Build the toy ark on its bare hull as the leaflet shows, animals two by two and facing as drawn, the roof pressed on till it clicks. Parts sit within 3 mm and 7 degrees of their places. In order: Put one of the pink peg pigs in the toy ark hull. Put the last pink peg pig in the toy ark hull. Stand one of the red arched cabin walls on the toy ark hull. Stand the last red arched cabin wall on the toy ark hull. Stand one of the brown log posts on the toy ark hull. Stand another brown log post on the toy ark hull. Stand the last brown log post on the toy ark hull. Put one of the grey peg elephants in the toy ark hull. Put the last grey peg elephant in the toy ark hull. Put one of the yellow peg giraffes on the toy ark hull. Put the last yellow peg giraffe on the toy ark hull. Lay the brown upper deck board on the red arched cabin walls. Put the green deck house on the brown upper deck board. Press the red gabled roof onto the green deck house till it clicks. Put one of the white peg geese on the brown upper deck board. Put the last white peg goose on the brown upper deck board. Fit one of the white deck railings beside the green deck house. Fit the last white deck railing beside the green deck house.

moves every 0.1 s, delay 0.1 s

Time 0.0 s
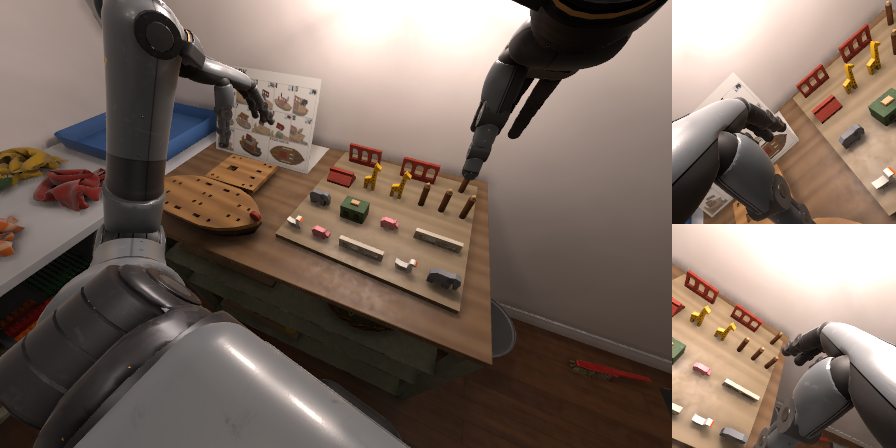C548 R550538315500600500552500586096t517487622i529606624m506607625r482607621e609518249 L458558364499600500449500414096t517513622i529394623m506393625r482393621e413586309 E531549

hold
R500498500 L500498500
R500492500e500492500 L500492500e500492500
R500484500e500483500 L500484500e500484499
R500477499e500478500 L500477499e500478500
R500473499e499477500 L500473499e500475502
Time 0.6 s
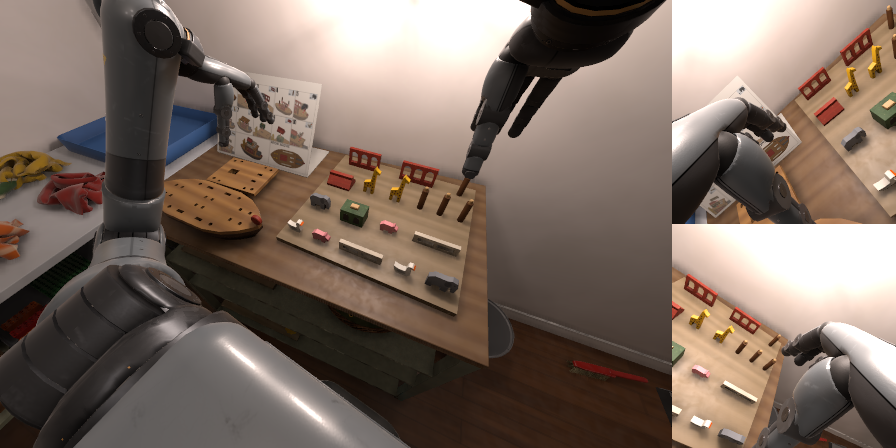C548 R550538316500600500552500586096t517487622i529606624m506607625r482607621e609519249 L458557364499600500449500414096t517513622i529394623m506393625r482393621e413587309 E531549

R500475500e499477500 L500475500e500476502
R500478500e500479500 L500478500e500478501
R500479500e500480500 L500479500e500480500
R500480500e500480500 L500480500e500480500
R500481499e500480499 L500481500e500481499
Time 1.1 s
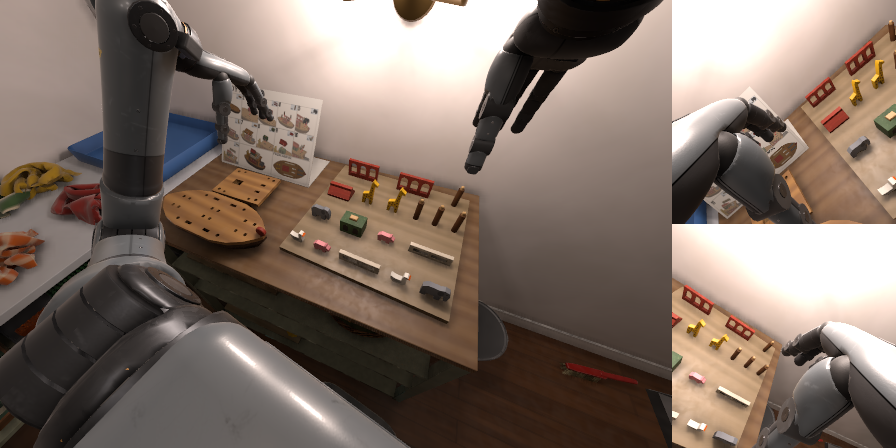C548 R550536315500600500552500586096t517487622i529606624m506607625r482607621e609518249 L458556364499600500449500414096t517513622i529394623m506393625r482393621e413585310 E531549

R500482499e501481499 L500482500e500482499
R500485500e501483500 L500485499e500484497
R501492500e502489500 L501492499e500491497
hold
L500500501
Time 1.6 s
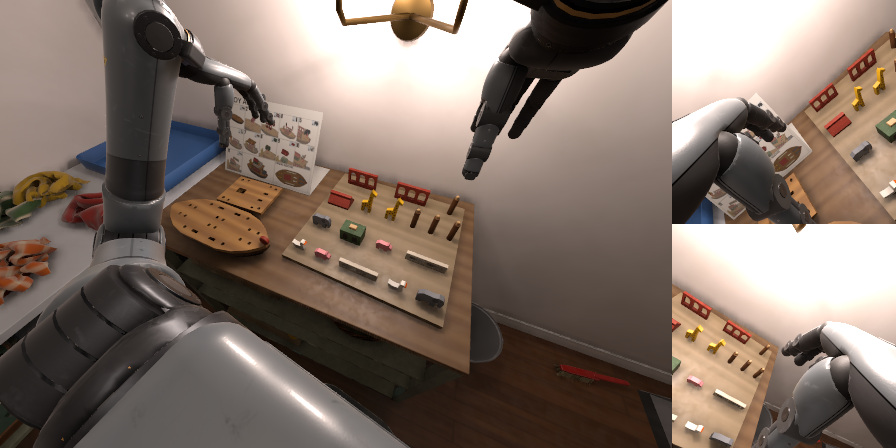C548 R550538315500600500552500586096t517487622i529606623m506607625r482607621e609518249 L458558364499600500449500414096t517513622i529394623m506393625r482393621e413586310 E531549

hold
hold
hold
B498500493
R500500500 B493500478
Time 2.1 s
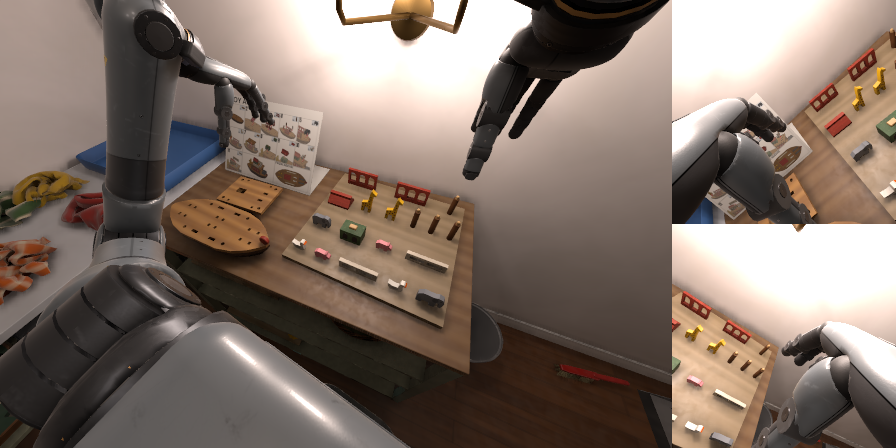C548 R550538315500600500552500586096t517487622i529606624m506607625r482607621e609518249 L458558364499600500449500414096t517513622i529394623m506393625r482393621e413586309 E531549

L501499499 B487500459
R501499497 B482501446
L502498497 B481501442
R501499497 B483501447
B487501460
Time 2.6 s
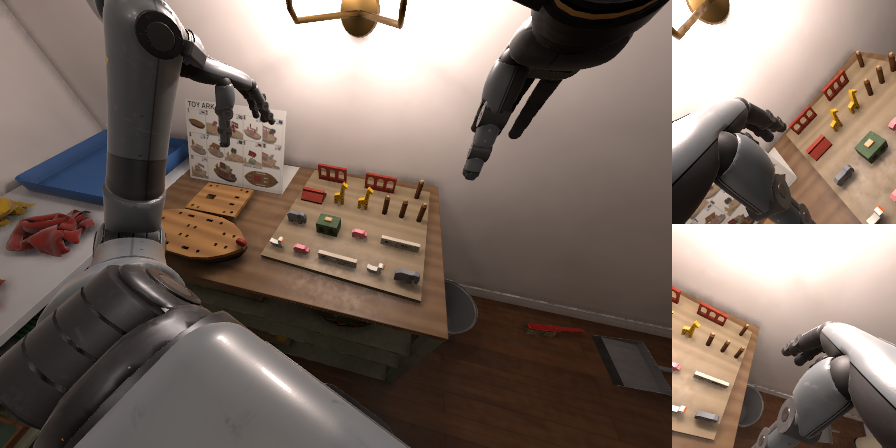C548 R550538315500600501552500586096t517487622i529606623m506607625r482607621e609518250 L458557365499600500449500414096t517513622i529394623m506393625r482393621e413586310 E531549

B492500478
L498501502
R498500503 L498501501
hold
hold
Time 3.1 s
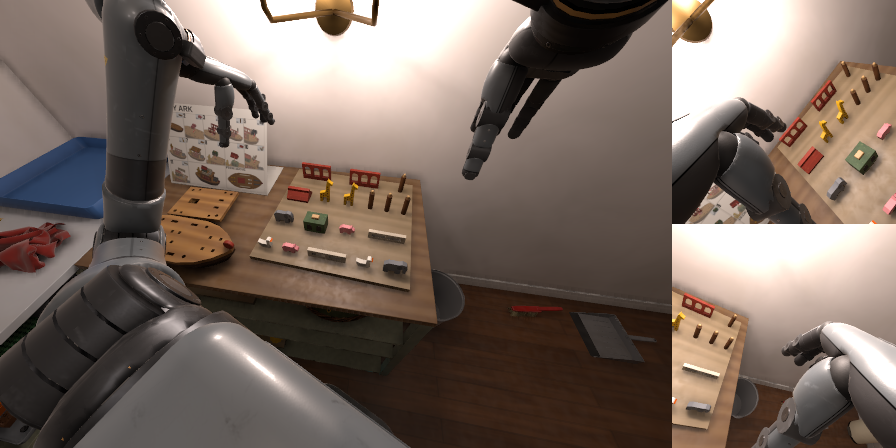C548 R550538316500600500552500586096t517487622i529606623m506607625r482607621e609518249 L458558364499600500449500414096t517513622i529394623m506393625r482393621e413586309 E531549

hold
L500499499
hold
R500500500
hold
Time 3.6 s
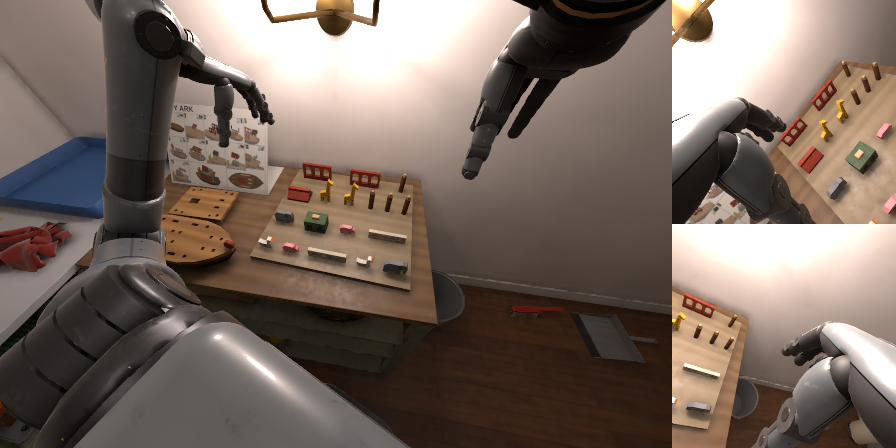C548 R550538316500600500552500586096t517487622i529606623m506607625r482607621e609518249 L458558364499600500449500414096t517513622i529394623m506393625r482393621e413586309 E531549

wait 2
Lr501508501
Lr503537497
Lr505562472
Lr504554453
Lr501527452
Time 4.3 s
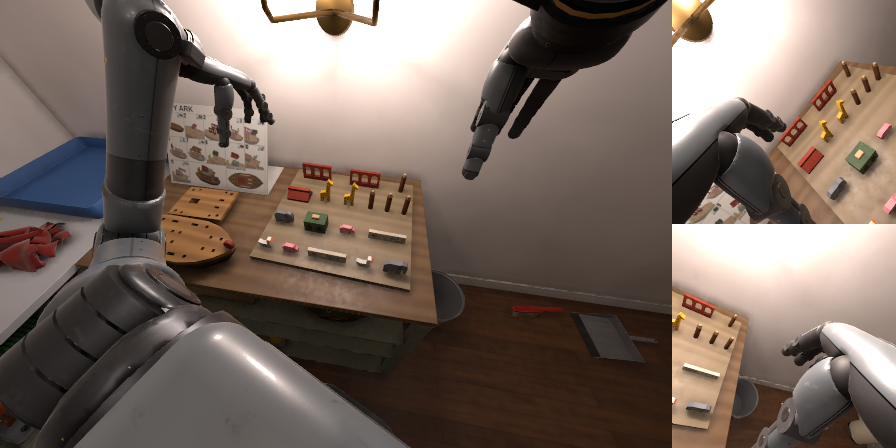C548 R550538315500600500552500586096t517487622i529606623m506607625r482607621e609518249 L458558364499600500449500414096t517513622i529394623m506393625r486433616e413586309 E531549

hold
hold
Lr500500497
E508499
E531496
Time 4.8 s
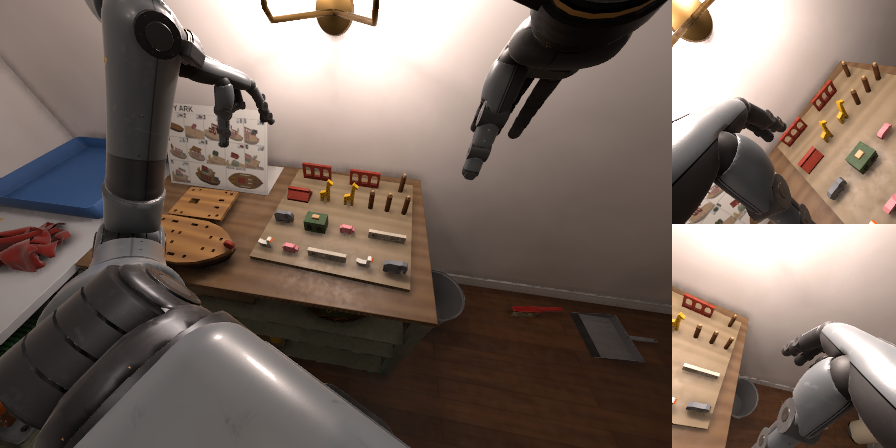C548 R550538315500600500552500585096t517487622i529606623m506607625r482607621e609518249 L458558364499600500448500414096t517513622i529394623m506393625r487460567e413586310 E531549

E558492
E575490
E570491
E546494
hold
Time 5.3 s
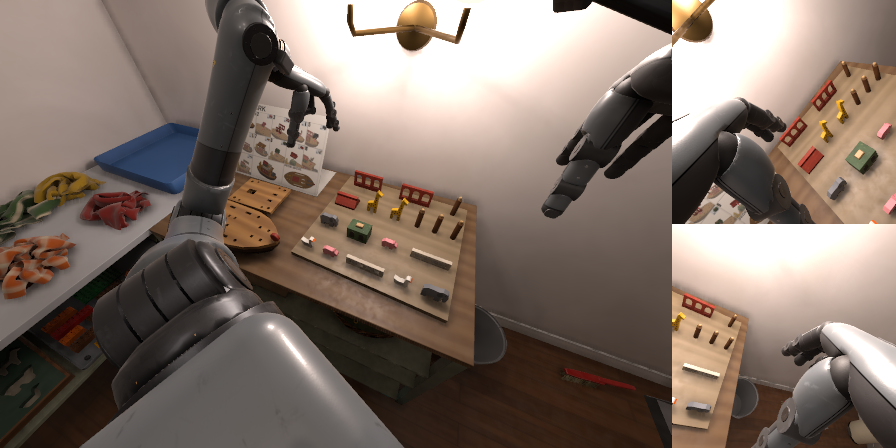C546 R574539297500600500575500566096t517487622i529606623m506607625r482607621e610519216 L501558372499600500425500434096t517513622i529394623m506393625r487460567e442586333 E549546

hold
hold
hold
hold
hold
R507503490500501500500e501495484 L505509499e492501495
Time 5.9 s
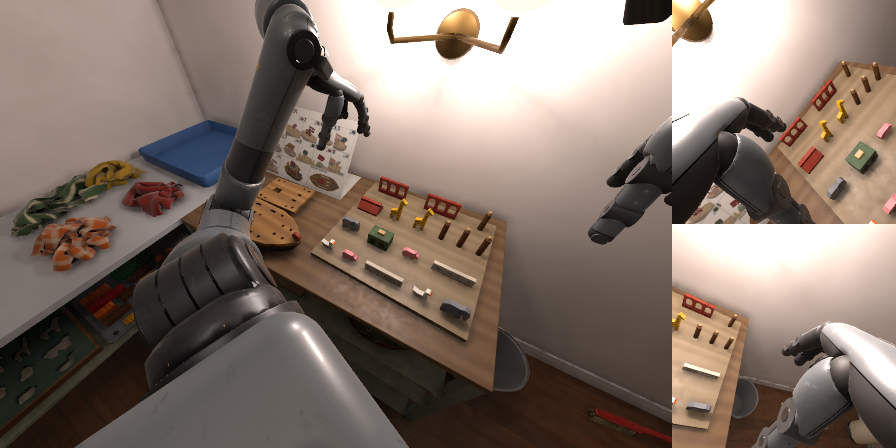C545 R577539294500600500578500562096t517487622i529606623m506607625r482607621e609519211 L508559372499600500422500438096t517513622i529394623m506393625r487460567e447587336 E552546

R515506480500503500500e503491468 L511520499500499500500t500497501i500502501m500503500e482501491
R521509470500507500500e504497462 L516528498500497500500t500492502i499508501m500508500e474497487
R526511463500511500500 L519534497500495500500t500488502i499511501m500512500e471493486
R530513460500514500500e502503456 L521541496500494500500t500490501i499511500m500512500e478499485
R531513459500517500500e497499453 L520546496501494499500t500489500i499511500m500512500e488509486
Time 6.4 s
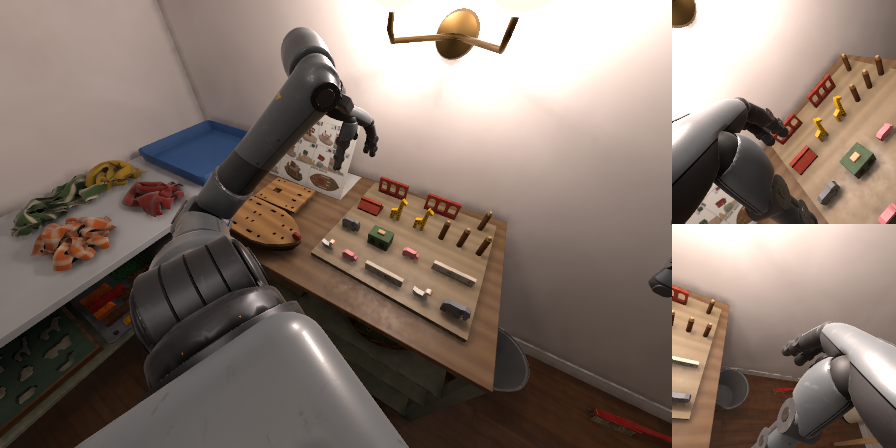C545 R589545277500600501587499549096t517487622i529606623m506607625r482607621e611518190 L517576371498600500426499433080t517502624i528406625m506405625r487460567e435585330 E552546

R531513458499518500500e495503455 L516548494501494499500t500491500i499512500m500512500
R531513457499518500500e494507457 L512548492500494499500t500490500i499512500m500512500
R531513457499518500500e491508458 L507548489500494499500t500489500i499511500m500512500e495522479
R531513458499518500500 L501549487500494500500t500491500i499512500m500512500e492523474
R531513458500518500500 L495548486500494500500t500491500i499511500m500512500
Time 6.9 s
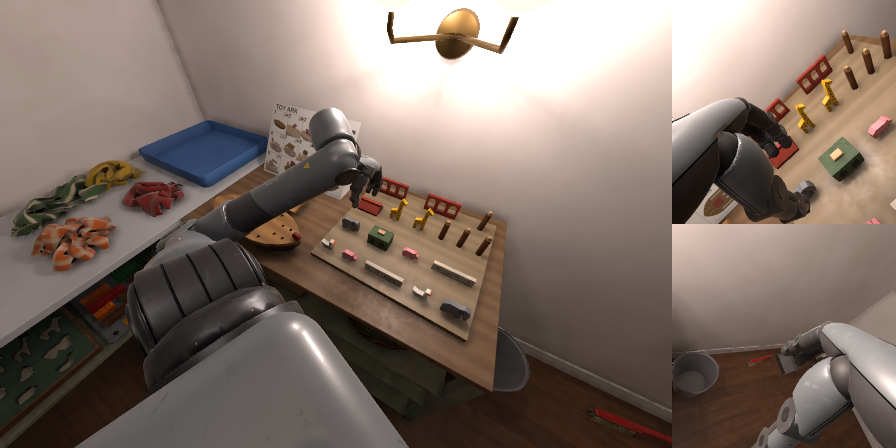C545 R607552253500600500599500516096t517487622i529606623m506607625r482607621e607521165 L522602366499600500434500425046t517486624i526424625m506424625r487460567e431595319 E552546

R531513458500518500500 L491547485500494500500t500491500i499505500m500505500
R531513457499518500500 L488546484500493500500t500494500
R530513458499518500500 L486545484500494500500t500492499i499506499m500505499r500500499
R531514458500518500500 L487541486500496500500t500499500i500502500m500502500
R532514458500518500500 L489535489500497500500t500495499i500503500m500502500
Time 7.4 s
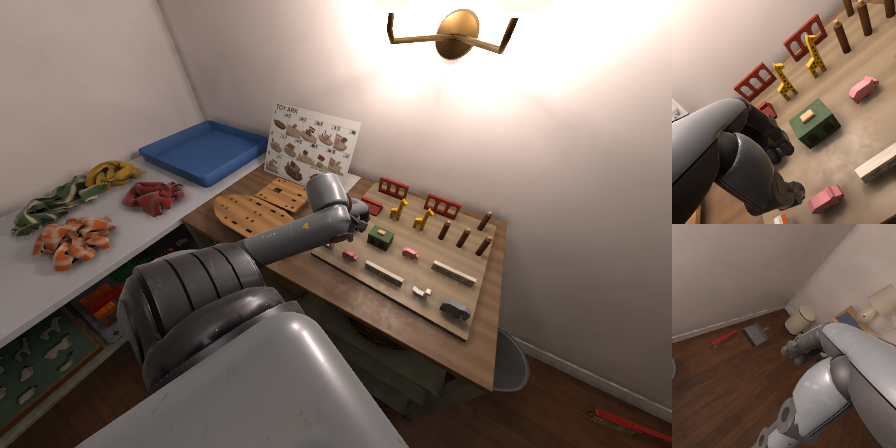C545 R624560230500600501598500481096t517487622i529606623m506607625r482607621e595525146 L516627358500600500443500418027t517476624i525433624m506432624r487460566e422601301 E552546

R531513458499518500500 L492528493t500499500i500498500m500499500
R531513459499517499500 L495521496i500499500
R530513461499515499500 L498511498r500500501
R528512463500513500500
R522510469500508500500
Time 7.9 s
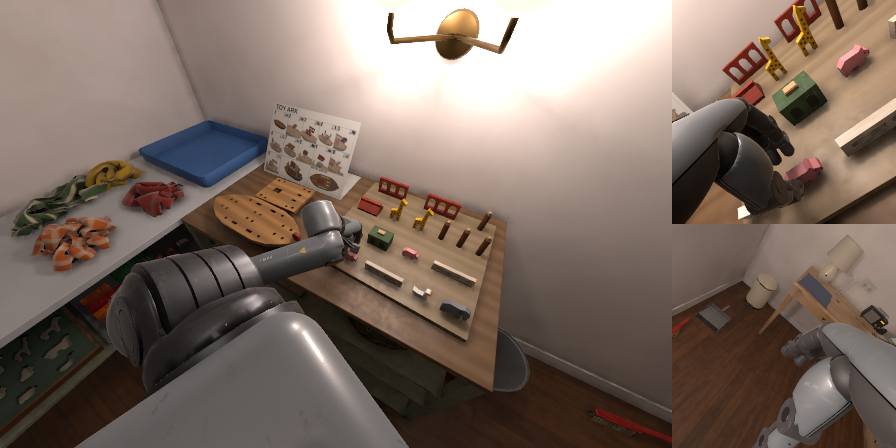C545 R641567207500600501588501452096t517487622i529606623m506607625r482607621e585526136 L514636356500600500444500417027t517475624i525432625m506431624r487460567e420602294 E552546

R517507476499504499500
R509503487
hold
R500500501500500500500
hold
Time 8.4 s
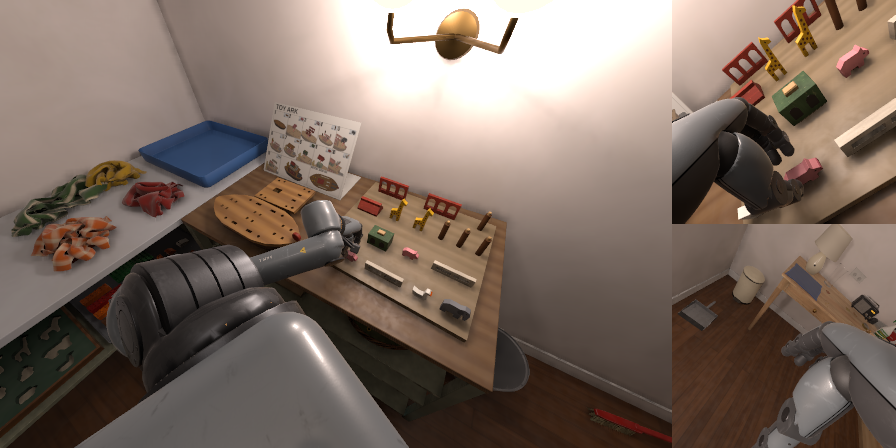C545 R645569201500600500586500449096t517487622i529606623m506607625r482607621e582526134 L514636356500600500444500417027t517475624i525432625m506431624r487460567e421602294 E552546

L500501500
L500507501
L501514502t500497500i500503500m500502500
L501515501t500495500i500505500m500504500
L500512500t500495500m500504500e499500498
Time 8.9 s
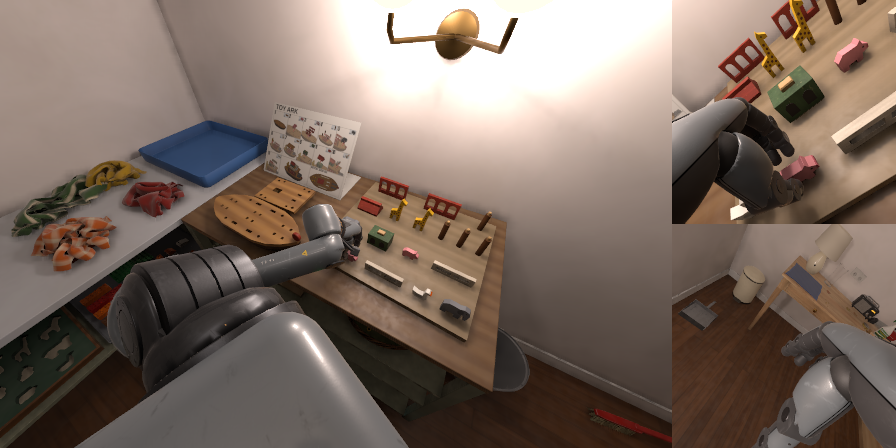C545 R645569201500600500586500449096t517487622i529606623m506607625r482607621e582526135 L514641356500600500444500417023t517473624i525434625m506433624r487460567e421603294 E552546

L499508500t500495500i500505500m500504500
Lt500496500i500505500m500504500
Lt500496500i500505500m500504500
Lt500496500i499505500m500504500
Lt499500500i500501500m500505500
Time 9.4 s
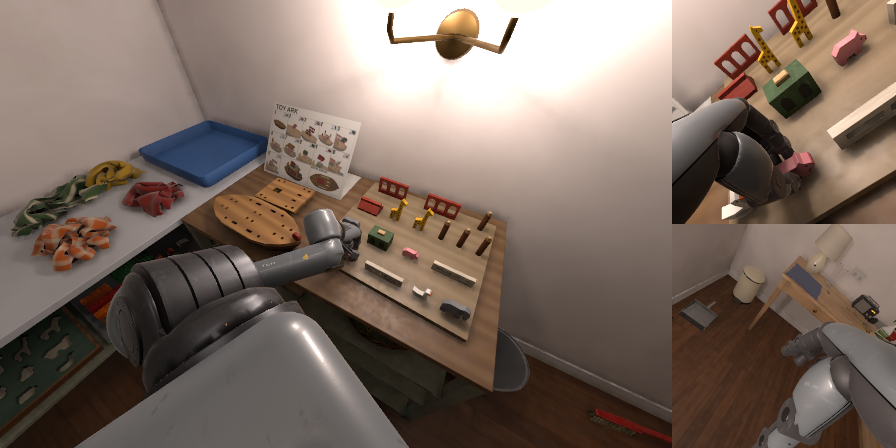C545 R645569201500600500586500449096t517487622i529606623m506607625r482607621e582526135 L514643356500600500444500417012t517468624i525440625m506439624r487460567e421603294 E552546

Lt500493498i500504499m500502499r500500499
Lt502479492i499511496m500508496r500500497
Lt504466485i499517493m500513493
L500498500t505465483i498519492m500516492r500500497
L500491500i498520491r500500497
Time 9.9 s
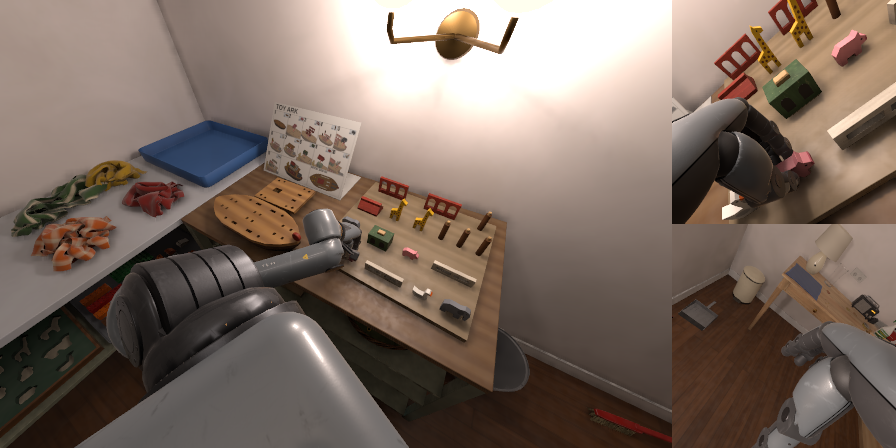C545 R645569201500600500586500449096t517487622i529606623m506607625r482607621e582526135 L514643356500600500444500417008t516465623i525441625m506440624r487460564e421602294 E552546

L500481501m500517491r500500497
L498471502500499500500r500500497
L494464506t506466483r500500497
L485463515
L475467524r500499497
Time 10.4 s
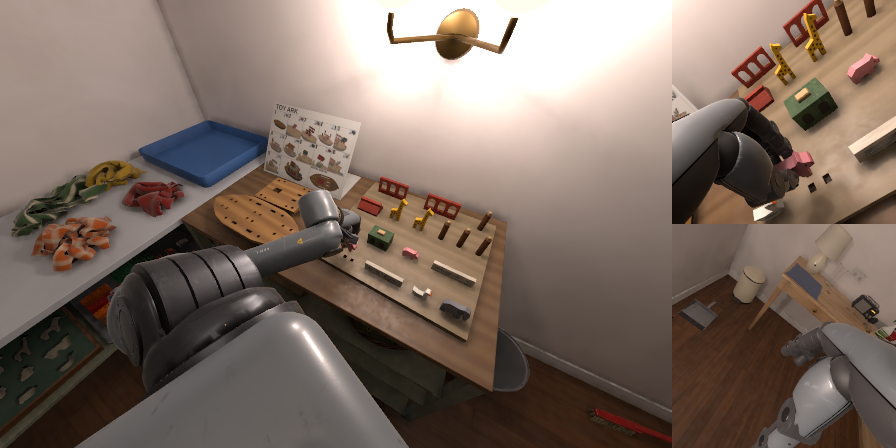C545 R645569201500600500586500449096t517487622i529606623m506607625r482607621e582526135 L512629358500600500445500417007t516465623i525441625m506440624r487460560e420601296 E552546

L467479530
L461491533
L458497533501499500500r500499499
L457499531
L455500528
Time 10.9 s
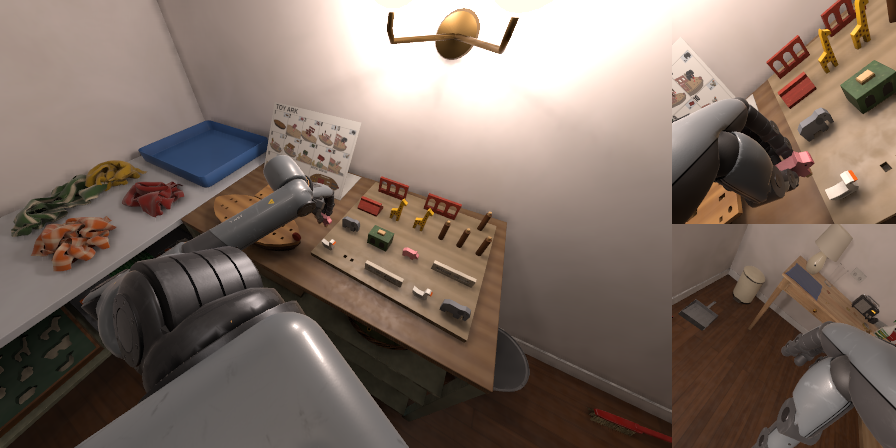C545 R645569201500600500586500449096t517487622i529606623m506607625r482607621e582526135 L492621375500600500445500416007t516465623i525441625m506440624r487458557e416596295 E552546

L452500525500499500500
L450500520
L449500515501499501500
L448500511
L447500507
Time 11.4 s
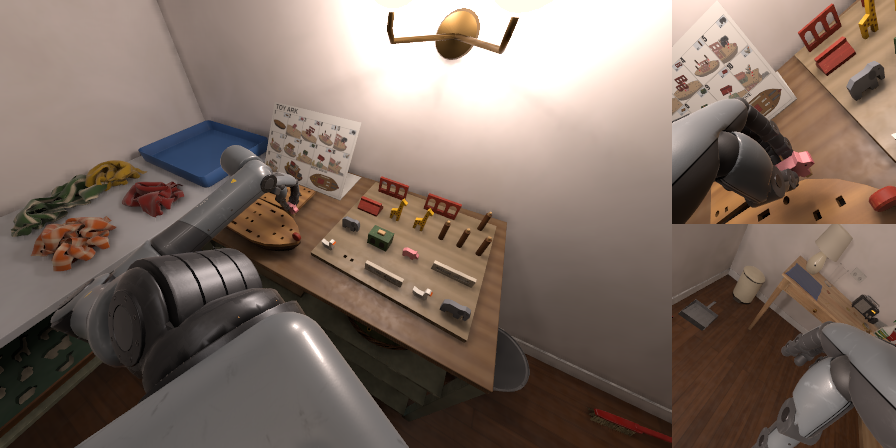C545 R645569201500600500586500449096t517487622i529606623m506607625r482607621e582526135 L462621387500600501446501416007t516465623i525441625m506440624r487458557e411592288 E552546

L447501503500499500500
L448503501
L453505500
L459506499
R500500500 L471509498
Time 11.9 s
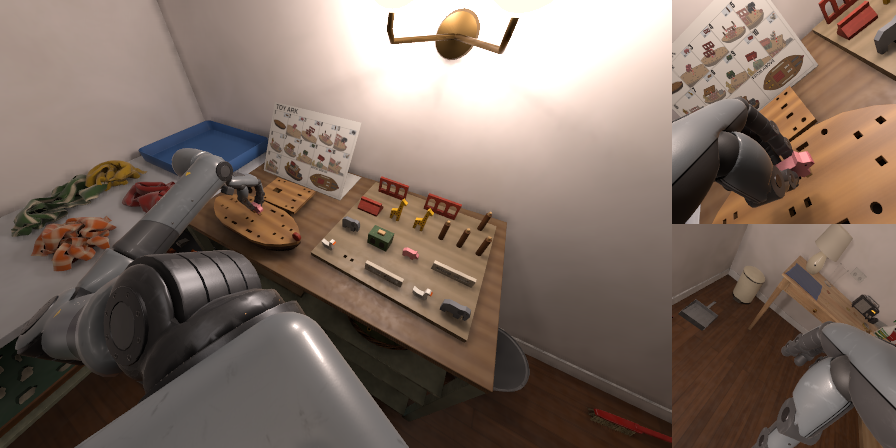C545 R645569201500600500586500449096t517487622i529606623m506607625r482607621e582526135 L438622388501600501446501416007t516465623i525441625m506440624r487458557e409590282 E552546

L482512498
L492508499
hold
L500500500
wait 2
L501502501
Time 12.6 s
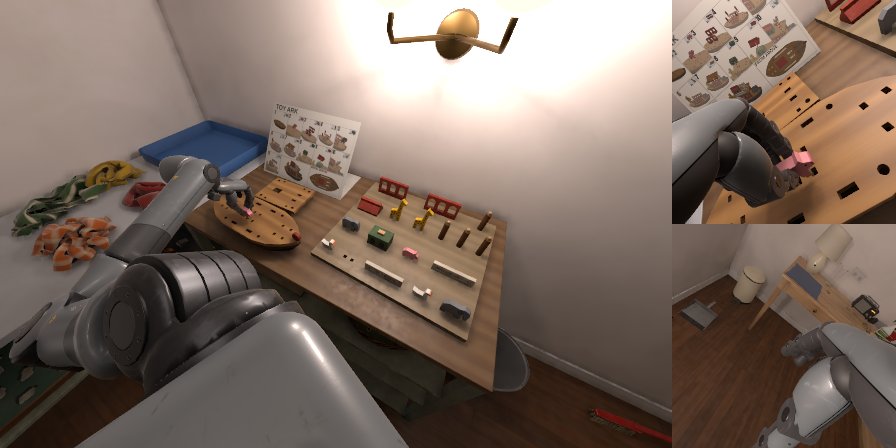C545 R645569201500600500586500449096t517487622i529606623m506607625r482607621e582526135 L431626388500600501447501415007t516465623i525441625m506440624r487458557e408590280 E552546

L501504501501499498500
L501505501502499497500
L501505501502500498500
L501505500502500499500t507467484i498521491r500499500
L501504500
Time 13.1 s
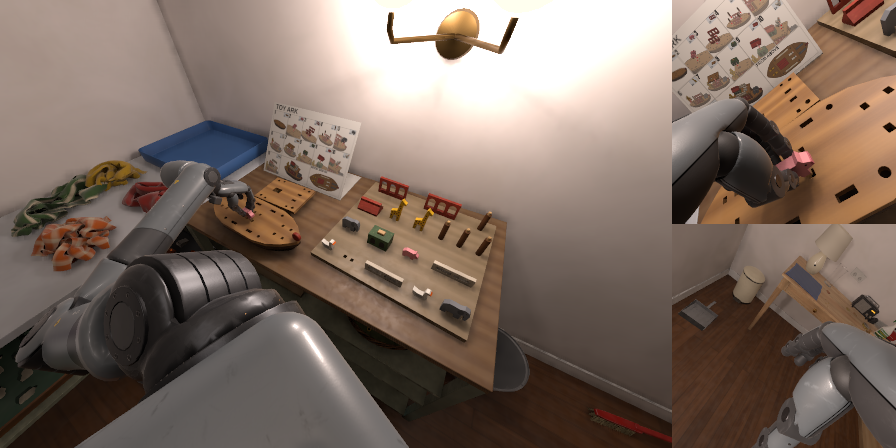C545 R645569201500600500586500449096t517487622i529606623m506607625r482607621e582526135 L431628388503600503447505415007t517465623i525441625m506441624r487458557e410592279 E552546

L501503500500500500500
L500504500
L500504500
L500505500
L500505500
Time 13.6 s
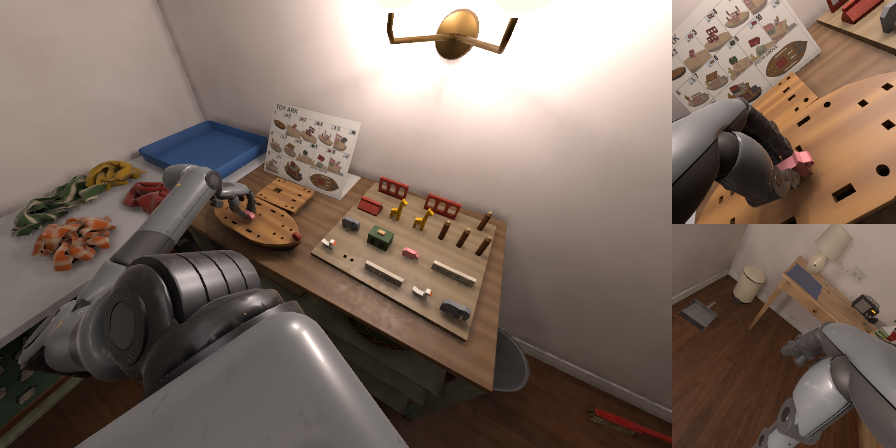C545 R645569201500600500586500449096t517487622i529606623m506607625r482607621e582526135 L432630388503600504447505415007t517465623i525441625m506441624r486457557e410593279 E552546

L500504500
hold
L500501500
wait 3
L500501500t504474489i499516493m500512494
L500502500t501491497i500506498m500504498
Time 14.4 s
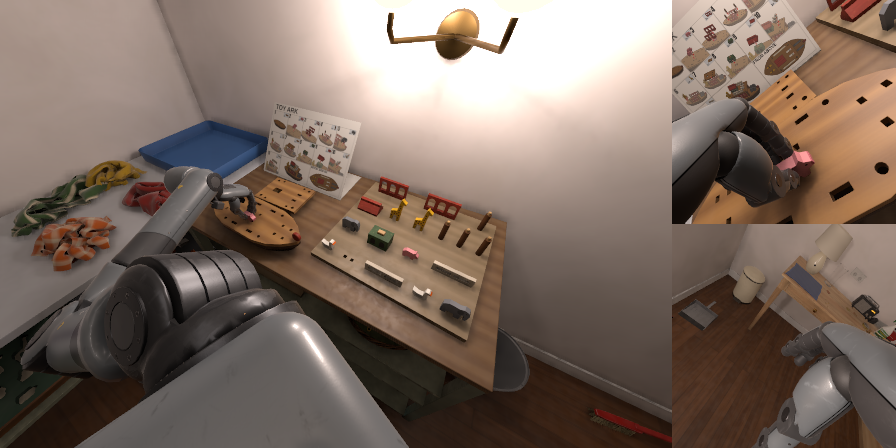C545 R645569201500600500586500449096t517487622i529606623m506607625r482607621e582526135 L432631388503600503447505415007t517465623i525441625m506441624r486457557e410593279 E552546

Lt500501500i500499500m500499500
Lt500501500i500499500m500499500
Lt500501500i500498500m500499500
Lt500502500i500498500m500498500
Lt501504500i500496500m500496500
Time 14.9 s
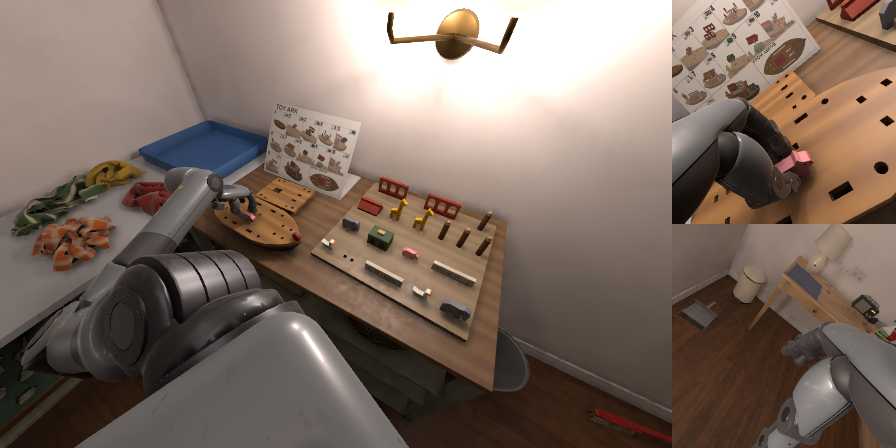C545 R645569201500600500586500449096t517487622i529606623m506607625r482607621e582526135 L432632388503600503447505415013t517468623i525438625m506438624r486457557e410593278 E552546

hold
L500497500t500502500m500499500r500501503
L500487500r500502506
L502476500t499503500i500498499m500498500r500502507
L513471501t500504500i500496499m500496500r500501505
